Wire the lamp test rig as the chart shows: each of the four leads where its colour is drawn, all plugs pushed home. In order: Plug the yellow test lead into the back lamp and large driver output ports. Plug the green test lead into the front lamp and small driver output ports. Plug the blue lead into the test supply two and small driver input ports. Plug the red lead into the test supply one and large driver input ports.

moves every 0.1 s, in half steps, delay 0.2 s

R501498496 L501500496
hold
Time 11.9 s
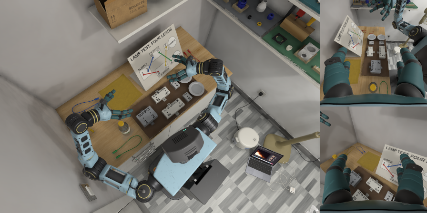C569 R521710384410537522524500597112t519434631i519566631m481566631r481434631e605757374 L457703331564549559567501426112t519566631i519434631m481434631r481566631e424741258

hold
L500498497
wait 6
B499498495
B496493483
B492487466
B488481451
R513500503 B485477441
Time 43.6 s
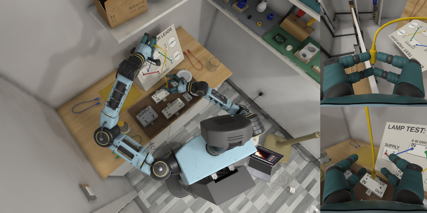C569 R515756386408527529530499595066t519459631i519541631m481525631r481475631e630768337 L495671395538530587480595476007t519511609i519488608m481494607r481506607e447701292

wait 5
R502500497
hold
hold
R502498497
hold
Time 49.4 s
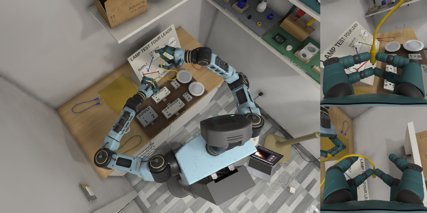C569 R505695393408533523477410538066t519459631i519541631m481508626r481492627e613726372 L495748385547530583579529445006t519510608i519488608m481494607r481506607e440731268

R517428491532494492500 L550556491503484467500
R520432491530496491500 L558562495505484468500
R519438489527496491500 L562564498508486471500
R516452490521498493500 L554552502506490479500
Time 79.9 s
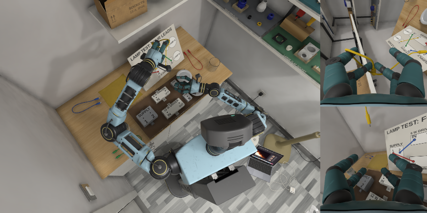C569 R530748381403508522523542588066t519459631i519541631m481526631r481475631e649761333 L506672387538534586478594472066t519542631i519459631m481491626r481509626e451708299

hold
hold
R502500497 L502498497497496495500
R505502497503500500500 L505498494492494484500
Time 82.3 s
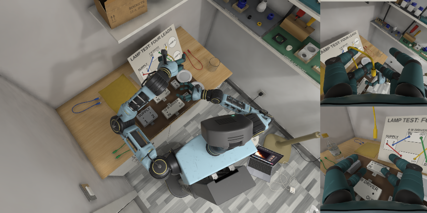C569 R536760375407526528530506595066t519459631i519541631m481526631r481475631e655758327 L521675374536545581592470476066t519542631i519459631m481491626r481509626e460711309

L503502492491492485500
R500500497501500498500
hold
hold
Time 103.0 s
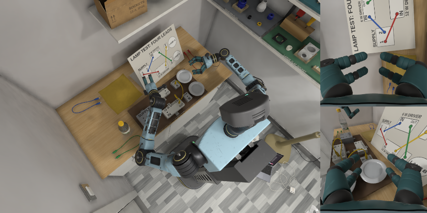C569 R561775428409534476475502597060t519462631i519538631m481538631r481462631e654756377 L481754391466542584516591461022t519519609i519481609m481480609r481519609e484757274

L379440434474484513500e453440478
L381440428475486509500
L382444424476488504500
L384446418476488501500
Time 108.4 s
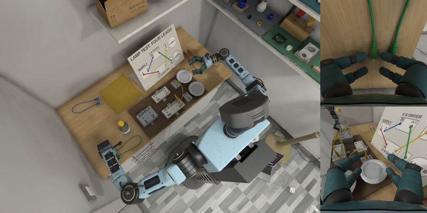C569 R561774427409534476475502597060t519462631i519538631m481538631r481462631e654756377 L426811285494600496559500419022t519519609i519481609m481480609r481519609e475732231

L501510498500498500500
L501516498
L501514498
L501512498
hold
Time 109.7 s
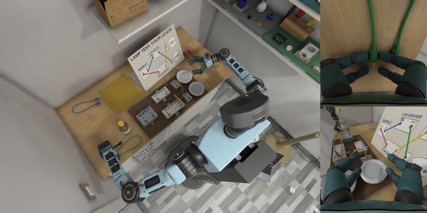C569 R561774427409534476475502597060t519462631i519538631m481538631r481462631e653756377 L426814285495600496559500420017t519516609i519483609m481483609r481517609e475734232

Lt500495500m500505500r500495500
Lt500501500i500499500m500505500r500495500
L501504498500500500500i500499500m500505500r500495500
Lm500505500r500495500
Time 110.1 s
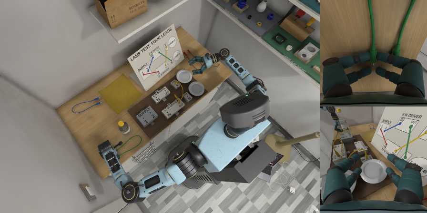C569 R561774427409534476475502597060t519462631i519538631m481538631r481462631e653756377 L426814285495600496559500420009t519512609i519487609m481489609r481511609e475734232

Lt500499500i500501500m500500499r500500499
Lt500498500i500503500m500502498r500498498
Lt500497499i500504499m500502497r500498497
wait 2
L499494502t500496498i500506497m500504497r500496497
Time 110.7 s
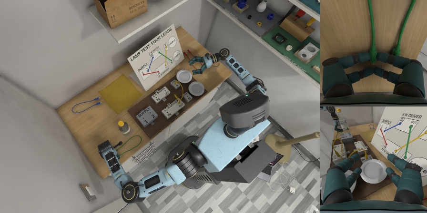C569 R561774427409534476475502597060t519462631i519538631m481538631r481462631e653756377 L426814285495600496559500420009t519512608i519487608m481493608r481507608e475734232

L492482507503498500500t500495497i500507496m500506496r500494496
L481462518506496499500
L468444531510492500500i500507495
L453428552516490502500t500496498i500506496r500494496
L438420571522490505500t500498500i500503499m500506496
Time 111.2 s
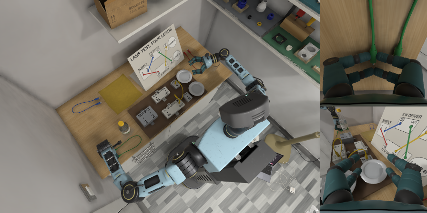C569 R561774427409534476475502597060t519462631i519538631m481538631r481462631e653756377 L424812286495600497560501420004t519510607i519489607m481494607r481506607e475733232

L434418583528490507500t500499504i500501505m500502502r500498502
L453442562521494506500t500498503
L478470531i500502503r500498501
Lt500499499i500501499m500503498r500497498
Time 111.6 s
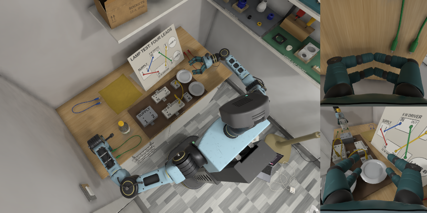C569 R561774427409534476475502597060t519462631i519538631m481538631r481462631e654756377 L414799298493599509565511425000t519507607i519493606m481494608r481506608e472735240

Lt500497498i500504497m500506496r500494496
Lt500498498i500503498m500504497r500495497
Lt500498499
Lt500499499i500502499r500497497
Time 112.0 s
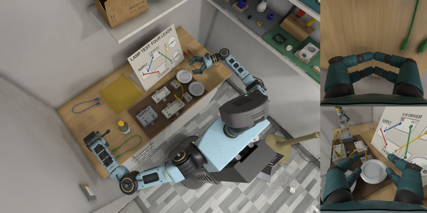C569 R561774427409534476475502597060t519462631i519538631m481538631r481462631e654756377 L411795302492599513566515426000t519506609i519493609m481494610r481506610e472735242

Lt500501499i500500499m500501498r500499498
Lt500507500i500493500m500493499r500507499
Lt500512500i500488500m500487499r500513499
Lt500512501i500488501m500487500r500513500
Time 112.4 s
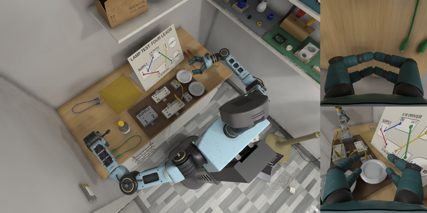C569 R561774427409534476475502597060t519462631i519538631m481538631r481462631e654756377 L411795302492599513566516426000t519506609i519493609m481494610r481506610e472735242

Lt500508500i500492500
hold
hold
Lm500500499
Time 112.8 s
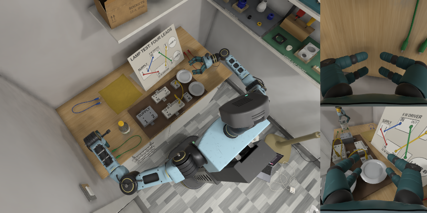C569 R561774427409534476475502597060t519462631i519538631m481538631r481462631e654756377 L411795302492599513566516426022t519519609i519481609m481481609r481519609e472735242

hold
Lr500499500
L505500494
L512504489498500499500
L523514475496502499500
L535524459491504498500
L545534446486508499500
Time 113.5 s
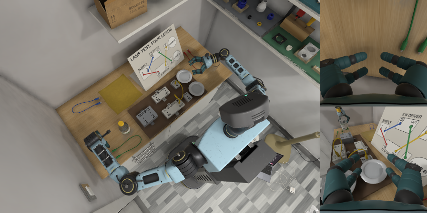C569 R561774427409534476475502597060t519462631i519538631m481538631r481462631e654756377 L411795301492599513566515426023t519520609i519480609m481480609r481519609e472735241

L549542442481510498500
L545550446480510497500
L539554454480510497500
L528550468485506496500
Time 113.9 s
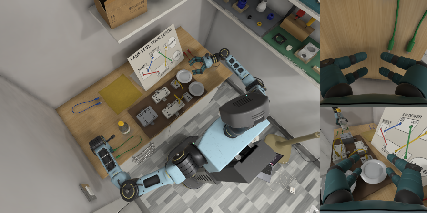C569 R561774427409534476475502597060t519462631i519538631m481538631r481462631e654756377 L418801293492600506563509423023t519520609i519480609m481480609r481519609e474733234

L518538481491504498500
L509522492
L504510495
hold
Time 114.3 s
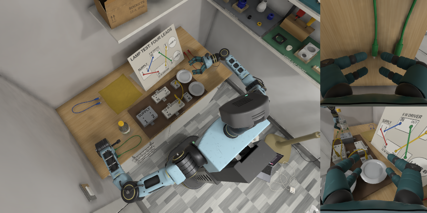C569 R561774427409534476475502597060t519462631i519538631m481538631r481462631e653756377 L423810287494600497559501419023t519520609i519480609m481480609r481519609e475733232

hold
hold
L502504501500504500500
L500510503500508500500
L499514502500508500500
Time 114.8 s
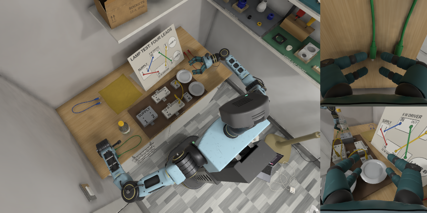C569 R561774427409534476475502597060t519462631i519538631m481538631r481462631e653756377 L424811286494600496559500419023t519520609i519480609m481480609r481519609e475734233

L500514500
L503512500
hold
hold
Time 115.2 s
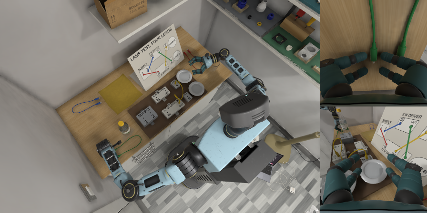C569 R561774427409534476475502597060t519462631i519538631m481538631r481462631e653756377 L423814287494600496556500417023t519520609i519480609m481480609r481519609e475736234

L501504498t500500501m500500501
Li500500501
hold
Lt500500501
Lt500495501i500504501m500505500r500495500
hold
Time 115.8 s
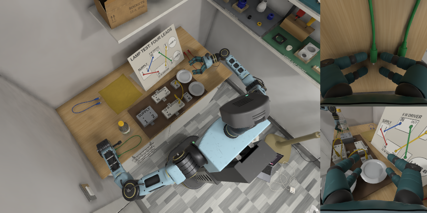C569 R561774427409534476475502597060t519462631i519538631m481538631r481462631e653756377 L424814287494600496555500417023t519520609i519481609m481480609r481519609e475736234

Li500505501m500505500r500495500
Lt500495501i500505501m500505500r500495500
Li500505501m500505500r500495500
Lt500495501i500505501m500505500r500495500
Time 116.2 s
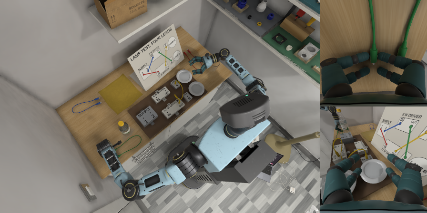C569 R561774427409534476475502597060t519462631i519538631m481538631r481462631e653756377 L424814287494600496555500417013t519514609i519485609m481485609r481514609e475736234

Lt500501500i500499500m500505500r500495500
Lm500505500r500495500
Lm500505500r500495500
Lt500499500i500502500m500501499r500499499
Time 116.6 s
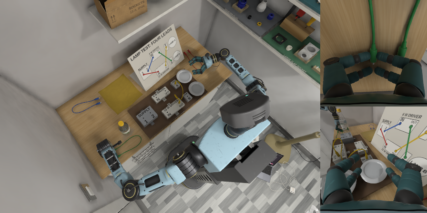C569 R561774427409534476475502597060t519462631i519538631m481538631r481462631e653756377 L424814287494600496555500417009t519512609i519487609m481491609r481509609e475736234

Lt500497499i500504499m500502497r500498497
hold
Lt500497499
Lr500498498
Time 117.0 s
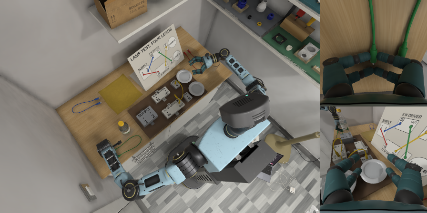C569 R561774427409534476475502597060t519462631i519538631m481538631r481462631e653756377 L424814287494600496556500417008t519512608i519487608m481493608r481506608e475736234

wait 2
L501498498t500496498i500506497m500504497r500496497
L501492498t500495497i500508496m500505496r500495496
L501484498
L502478497i500508495r500495496
L502476497m500505497
L503474500
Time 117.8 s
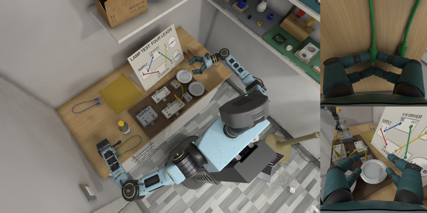C569 R561774427409534476475502597060t519462631i519538631m481538631r481462631e653756377 L423813287494600496555500417007t519511608i519488609m481494607r481506607e475735234

L498472503501498498500
L493466509503496500500
L480452525507490498500
L468434541512482497500
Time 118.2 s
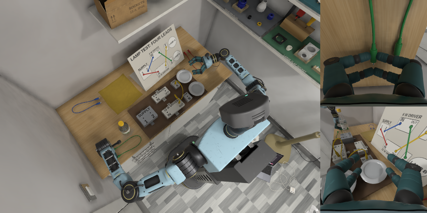C569 R561774427409534476475502597060t519462631i519538631m481538631r481462631e654756377 L423809287494600496556500417007t519511608i519488609m481494607r481506607e475733233

L454422561520476498500
L446416577526474500500
L443414588530474504500
L447414593533474506500
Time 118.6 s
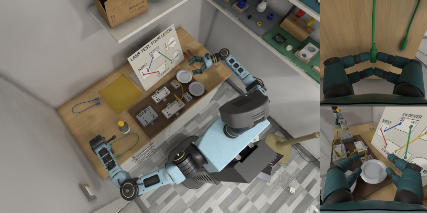C569 R561774427409534476475502597060t519462631i519538631m481538631r481462631e653756377 L418799293496600503563505423007t519511608i519488609m481494607r481506607e473734237

L454414596537478511500
L460412599536480516500
L472410600534486522500
L482406600533490526500
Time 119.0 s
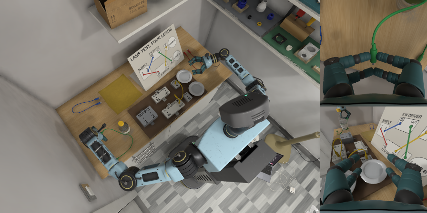C569 R561774427409534476475502597060t519462631i519538631m481538631r481462631e654756377 L408783310492597521574520436007t519511608i519488609m481494607r481506607e470735248

L496404599532496533500
L508402596531502538500
L523400593528510542500e500496497
L537398588524516547500e498496499
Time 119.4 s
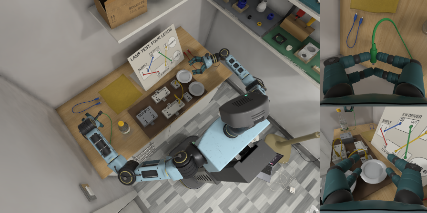C569 R561774427409534476475502597060t519462631i519538631m481538631r481462631e654756377 L403767329476589539574543448007t519511608i519488609m481494607r481506607e469734254

L551398581520524549500
L560398576517528549500
L568400569514532550500
L573400566513534548500
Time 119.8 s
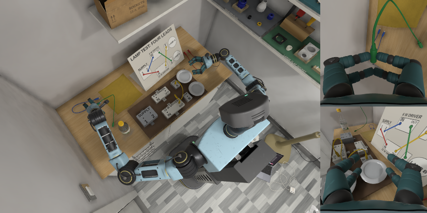C569 R561774427409534476475502597060t519462631i519538631m481538631r481462631e654756377 L408749346458573554554568450007t519511608i519488609m481494607r481506607e468734253

L577400561510536546500
L579400558508538545500
L580400553506540541500
L583398550507540536500
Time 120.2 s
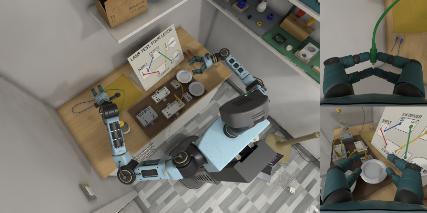C569 R561774427409534476475502597060t519462631i519538631m481538631r481462631e654756377 L421730358451554568521583448007t519511608i519488609m481494607r481506607e468733255

L582398547506540531500
L582396545507538526500
L582394542505538522500
L579392539505538517500
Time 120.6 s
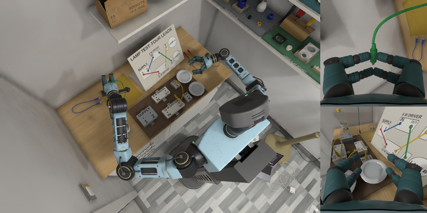C569 R561774427409534476475502597060t519462631i519538631m481538631r481462631e654756377 L433714367456542579492586450007t519511608i519488609m481494607r481506607e467730260

L578390537505536509500
L578388534506534502500
L579386529505532497500
L579386527506530492500
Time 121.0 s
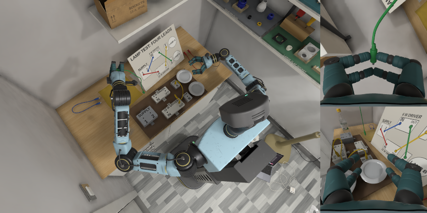C569 R561774427409534476475502597060t519462631i519538631m481538631r481462631e654756377 L450693376473535590468585458007t519511608i519488609m481494607r481506607e466724270

L578390524506528487500
L573398520505524481500
L569406519506520477500
L563416517504516475500
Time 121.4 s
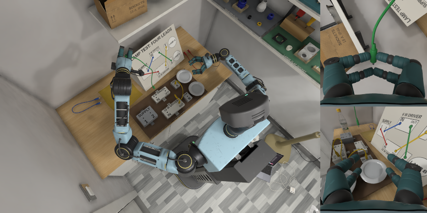C569 R561775427409534476475502597060t519462631i519538631m481538631r481462631e654756377 L464672382492533594465587467007t519511608i519488609m481494607r481506607e467714282

L559428516503512474500
L555440518500508477500
L549452521501504480500
L544464522500502484500
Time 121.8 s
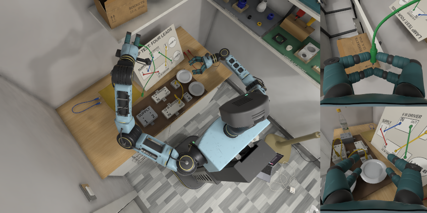C569 R561775427409534476475502597060t519462631i519538631m481538631r481462631e654756377 L476657386507531595475592472007t519511608i519488609m481494607r481506607e471704292

L535476520499502489500
L526484518499502492500
L517490514499500494500
L512494507501500496500
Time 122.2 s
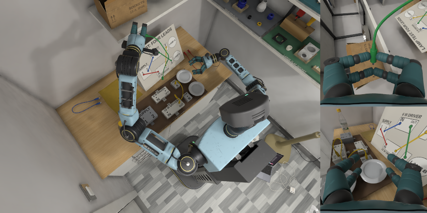C569 R561775427409534476475502597060t519462631i519538631m481538631r481462631e654756377 L485650390513531594484594471007t519511608i519488609m481494607r481506607e475698298

hold
L502496497
hold
hold
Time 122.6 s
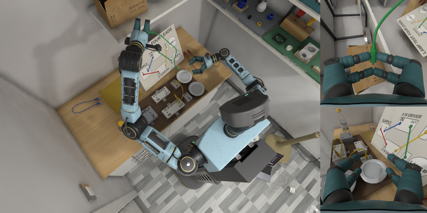C569 R561775428409534476475502597060t519462631i519538631m481538631r481462631e654756377 L487649393514531594487595471007t519511608i519488609m481494607r481506607e477696300

hold
hold
hold
L499500494
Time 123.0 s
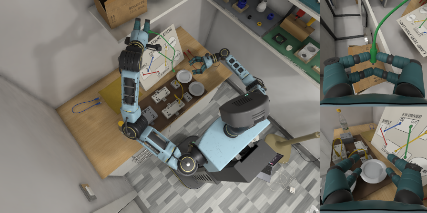C569 R561775427409534476475502597060t519462631i519538631m481538631r481462631e654756377 L487648393514531594487595471007t519511608i519488609m481494607r481506607e477696300

L498500493
L498500493
hold
hold
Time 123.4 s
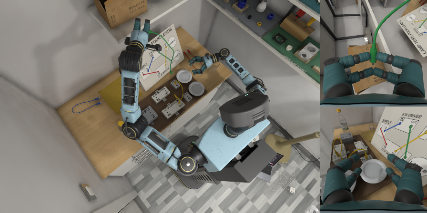C569 R561775428409534476475502597060t519462631i519538631m481538631r481462631e654756377 L487649393514531594487595471007t519511608i519488609m481494607r481506607e477696300

hold
hold
R503488500502506501500
R503472500505514504500
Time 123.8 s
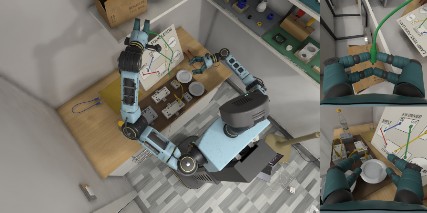C569 R561775427409534476475502597060t519462631i519538631m481538631r481462631e654756377 L487649393514531594487595471007t519511608i519488609m481494607r481506607e477697300

R501440498505524504500
R493410492503532505500
R479388478499528502500
R461382462496520499500
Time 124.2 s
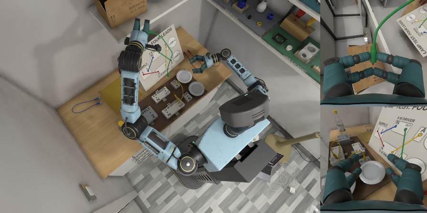C569 R561770428407533483482500598060t519462631i519538631m481538631r481462631e657756374 L487649393514531594487595471007t519511608i519488609m481494607r481506607e477697300

R445390444494510495500
R435404428492504494500
R432426408492500497500
R434448394494498498500
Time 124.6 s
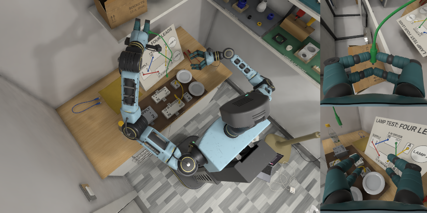C569 R555750423406534496497502600060t519462631i519538631m481538631r481462631e663750376 L487649392514531594487595471007t519511608i519488609m481494607r481506607e477697300

R437470386499500502500
R441484387503502505500
R448492395505506509500 Lt500496498i500508494r500495497
R454496407507506511500
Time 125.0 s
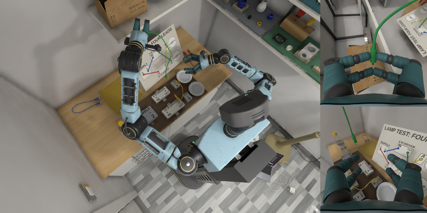C569 R543740406407536496498505600060t519462631i519538631m481538631r481462631e662744382 L487649393514531594487595471007t519511608i519488609m481494607r481506607e477697300

R455496421505508509500
R457496432504506508500
R461494449502506507500
R469494465
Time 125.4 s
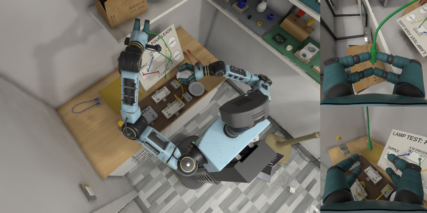C569 R534739390405532501502501600060t519462631i519538631m481538631r481462631e657750381 L487649392514531594487595471007t519511608i519488608m481494607r481506607e477696300

R482496481
R495498491502500501500
hold
hold
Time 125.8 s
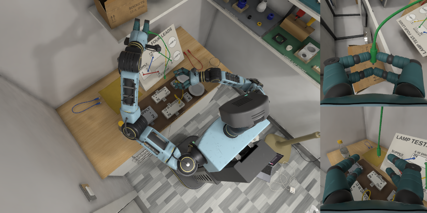C569 R528738383404529504505501600060t519462631i519538631m481538631r481462631e649757379 L487649392514531594487595471007t519511609i519488608m481494607r481506607e477696300

hold
hold
Rt500497500i500503500m500498500r500502500
Rm500488500r500512500
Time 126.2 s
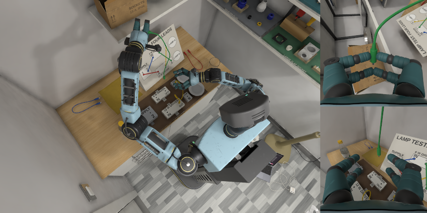C569 R528738383404528504504500600060t519462631i519538631m481538631r481462631e649757379 L487649392514531594487595471007t519511609i519488608m481494607r481506607e477697300

Rt500497500i500503500
Rm500490500
hold
hold
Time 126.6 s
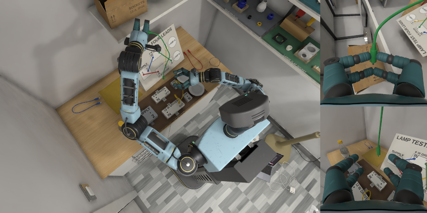C569 R528738383404528504504500600064t519460631i519540631m481533631r481468631e649757379 L487649392514531594487595471007t519511609i519488608m481494607r481506607e477697300

hold
hold
hold
hold
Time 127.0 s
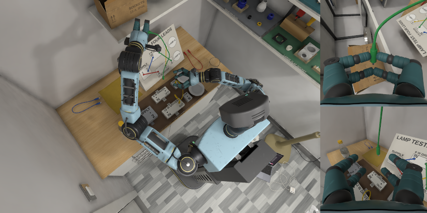C569 R528738383404528504504500600066t519459631i519541631m481526631r481474631e649757379 L487649392514531594487595471007t519511609i519488608m481494607r481506607e477697300

hold
hold
hold
hold
